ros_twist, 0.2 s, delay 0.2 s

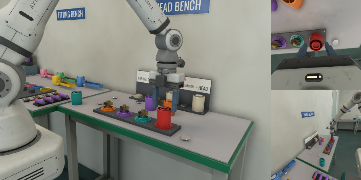R 481 -226 84, -1 0 -100, 0 -100 0, 62. Camera -137 -569 315, 77 59 -24, 61 -79 2

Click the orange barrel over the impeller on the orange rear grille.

twist: {linear: {x: 0.182, y: 0.072, z: 0.011}, angular: {x: 0.00, y: 0.00, z: 0.00}}
gripper: {position: 0.062}
